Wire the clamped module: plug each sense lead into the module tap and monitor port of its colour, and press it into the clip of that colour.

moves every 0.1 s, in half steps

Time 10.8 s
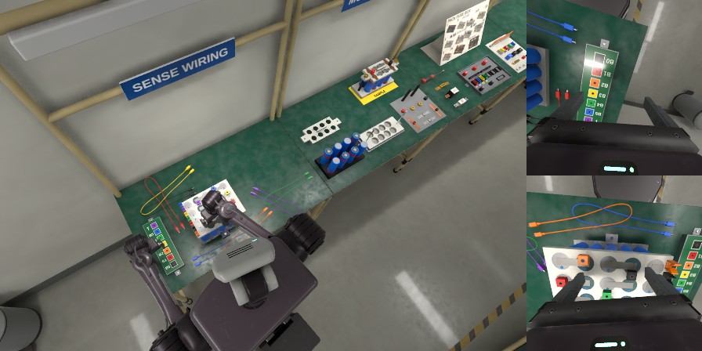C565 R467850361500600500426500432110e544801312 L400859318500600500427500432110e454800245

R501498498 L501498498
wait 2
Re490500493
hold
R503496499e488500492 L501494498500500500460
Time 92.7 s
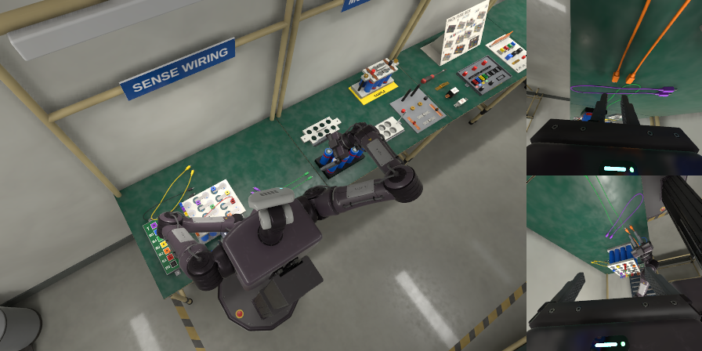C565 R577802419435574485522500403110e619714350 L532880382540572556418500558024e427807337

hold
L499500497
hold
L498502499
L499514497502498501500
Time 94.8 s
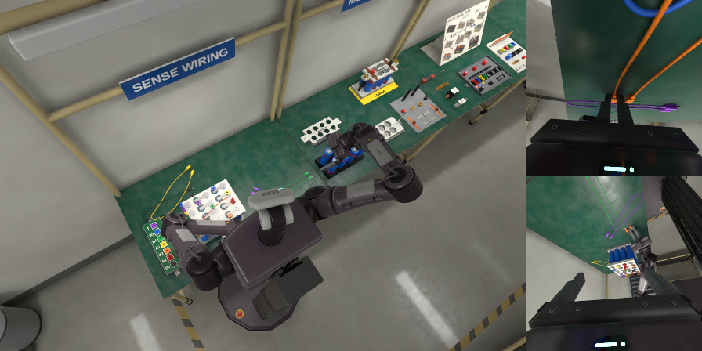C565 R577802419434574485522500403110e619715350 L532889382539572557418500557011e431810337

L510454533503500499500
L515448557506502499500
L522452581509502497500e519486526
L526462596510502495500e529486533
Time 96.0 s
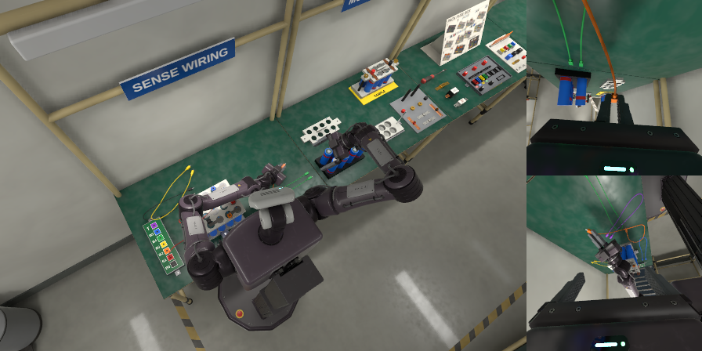C565 R577803419434574485522500403110e619714350 L546861436549553569421493561011e446801353

L505396532515502495500
L502390516515502495500
L498390506515502495500e478462508
L497388501514502497500
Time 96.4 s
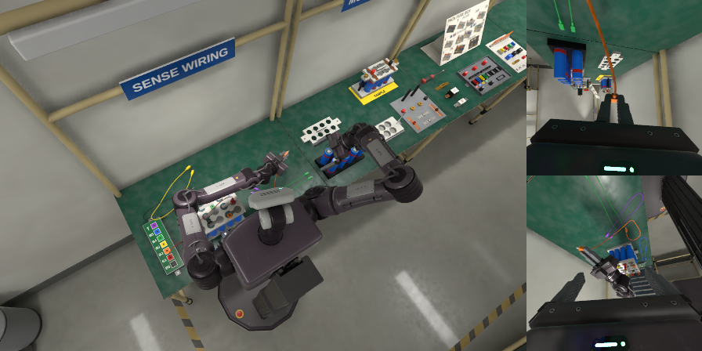C565 R577802419434574485522500403110e619714350 L547835441552542574422488561011e442793355

L498388499512504496500
L498390499513502494500e482466502
L496390500513502494500e485462505
L497388498512502496500e488462504
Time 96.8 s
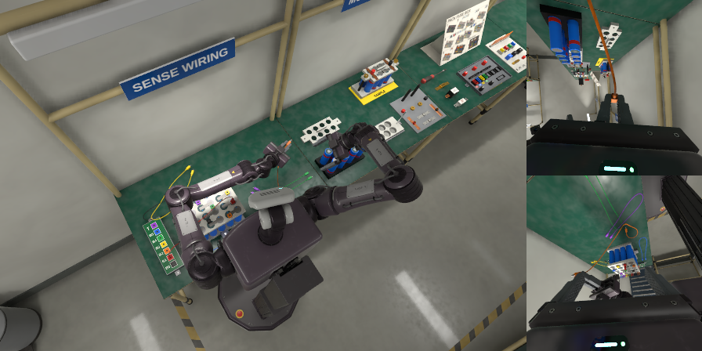C565 R577803419434574485522500403110e619715350 L546811441555533577423485562011e438785356

L497390498514502497500e491464503
L498388499512502496500e491464503
L498388499511502498500e497464505
L497390498509502497500e500462504
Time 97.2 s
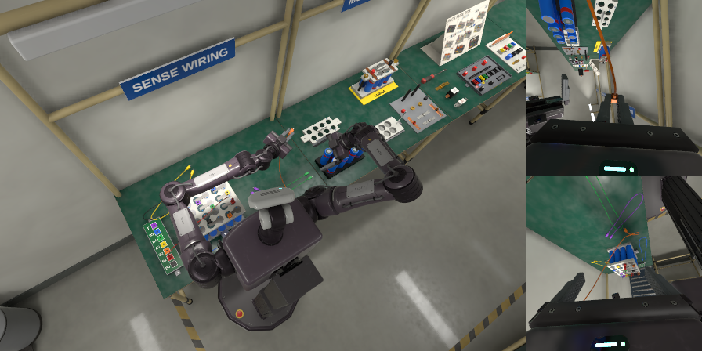C565 R577802419434574485522500403110e619715350 L546786441557525579423481561011e435777356

L497390498509502497500e500460504
L497390498e507458507
L497392498506500499500e510452507
L497392498
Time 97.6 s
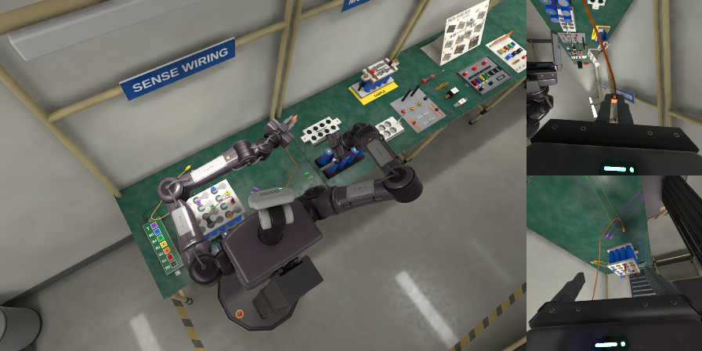C565 R577803419434574485522500403110e618715350 L545763442557521579423479561011e436767357

L498390496
L498390496
L497392498e524442504
L497392498e524436499
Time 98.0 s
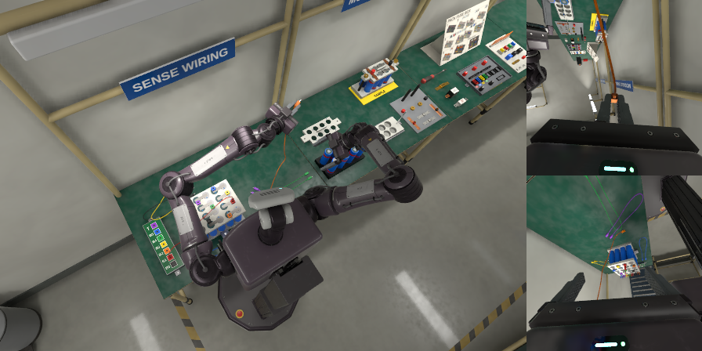C565 R577802419434574485522500403110e618715350 L545739442557521579423480561011e440755358

L497392498e527434496
L497396498
L498402496
L498420496
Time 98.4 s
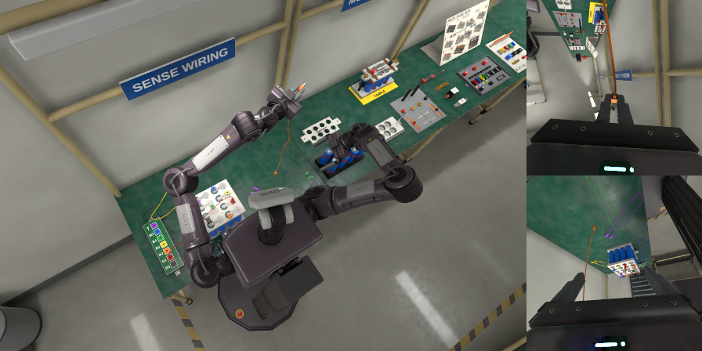C565 R577803419434574485522500403110e619714350 L544717442558521579423480561011e446742357

L498444496
L498470496
L498490496
hold
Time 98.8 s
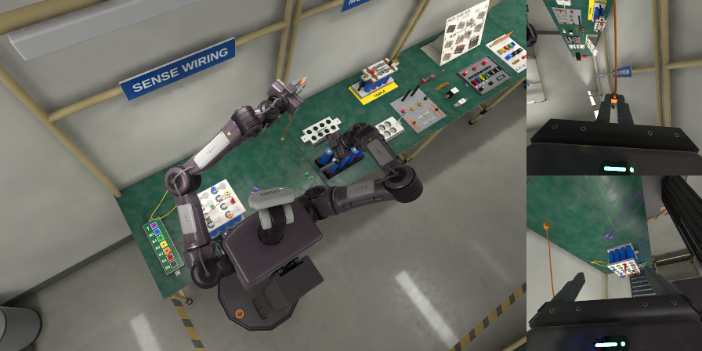C565 R577803419434574485522500403110e619714350 L544712442557521579423480561011e449737356

hold
hold
hold
L499498494
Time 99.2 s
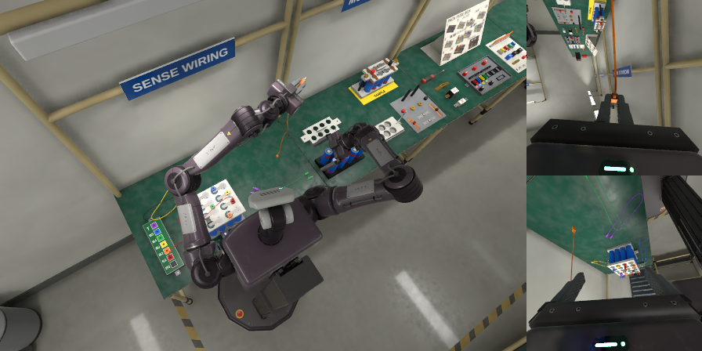C565 R577803419434574485522500403110e619714350 L544712442557521579423479561011e449737356

L497496493
hold
L499498494
hold
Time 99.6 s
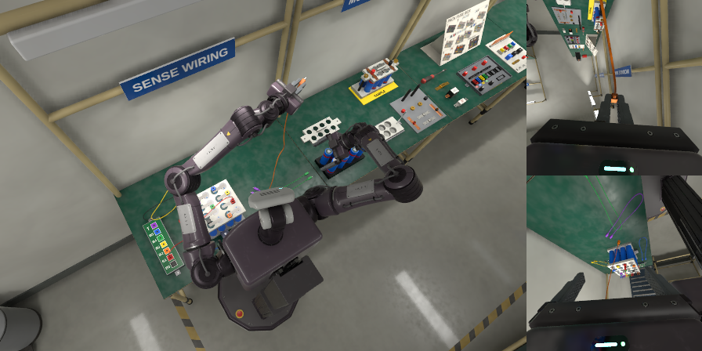C565 R577803419434574485522500403110e618714350 L544712442557521579423479561011e448737356

hold
hold
hold
hold
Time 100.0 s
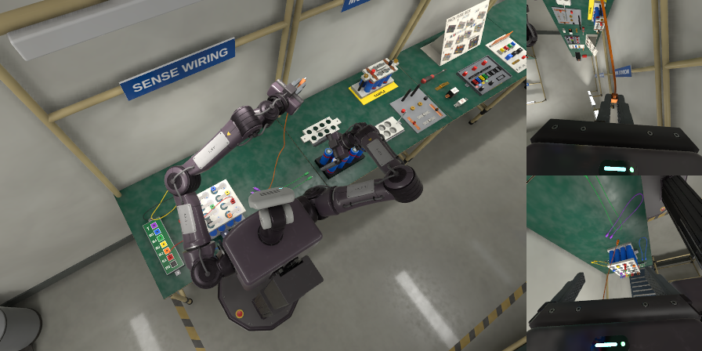C565 R577803419434574485522500403110e619714350 L544712442557521579423479561011e448737356

hold
hold
hold
hold
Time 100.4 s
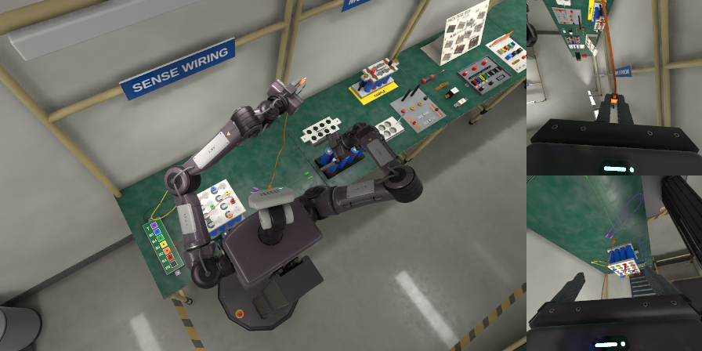C565 R577803419434574485522500403110e619714350 L544712442557521579423479561011e448737356

hold
hold
hold
hold
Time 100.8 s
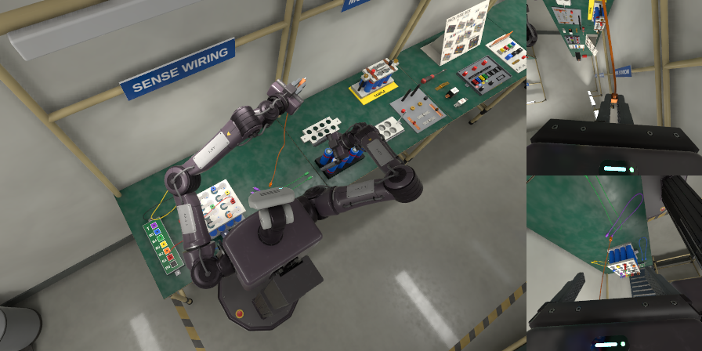C565 R577803419434574485522500403110e619714350 L544712442557521579423479561011e448737356

hold
hold
L493498496
L469494492504500500500
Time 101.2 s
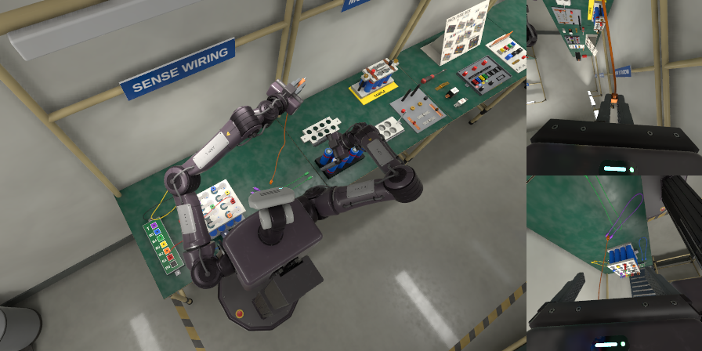C565 R577803419434574485522500403110e619714350 L543712442557520579423479561011e448737356

L437490490508498503500
L402484486512496503500e430516476
L377482485514496504500e416520465
L366482482516496505500
